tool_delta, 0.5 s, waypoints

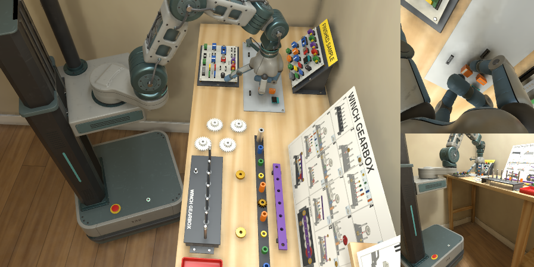R 213 891 860, 0 100 0, 98 0 -20, 84, tips 0 -126 136, 20 0 157, 0 -23 110, -20 0 157. Base. Camera 1725, -1 81 59, 100 1 0

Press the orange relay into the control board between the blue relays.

R500500502500500500500t500500500i493500500m500500500r507500500 B500500500
